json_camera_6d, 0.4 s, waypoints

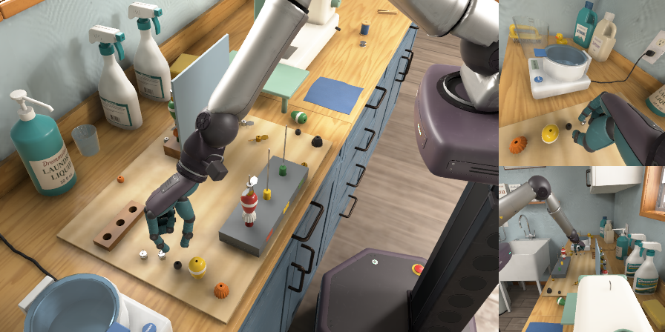R -140 145 812, 10 90 42, -95 21 -22, 9, tips 15 29 124, 15 64 126, 6 43 74, -10 40 66, -21 39 60. Base. Camera 1608, 0 -72 -70
{"arm": {"position": [-0.140, 0.145, 0.812], "rotation": [0.284, 0.378, -0.881, -0.953, 0.208, -0.219], "gripper": 0.009, "thumb": [0.015, 0.029, 0.124], "index": [0.015, 0.064, 0.126], "middle": [0.006, 0.043, 0.074], "ring": [-0.010, 0.040, 0.066], "little": [-0.021, 0.039, 0.060]}, "base": [0.000, 0.000, 0.000]}

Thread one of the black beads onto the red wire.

{"arm": {"position": [-0.140, 0.163, 0.814], "rotation": [0.283, 0.379, -0.881, -0.954, 0.207, -0.218], "gripper": 0.012, "thumb": [0.015, 0.027, 0.124], "index": [0.015, 0.065, 0.126], "middle": [0.006, 0.043, 0.073], "ring": [-0.010, 0.040, 0.065], "little": [-0.021, 0.039, 0.059]}, "base": [0.000, 0.000, 0.000]}
